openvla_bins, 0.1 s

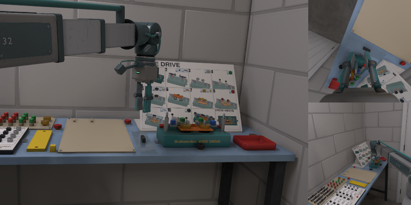R -36 13 1004, -6 98 18, -67 -18 72, 27. Base. Camera 331, 6 -98 -19

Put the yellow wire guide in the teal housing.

110 129 122 128 137 131 70 128 128 128
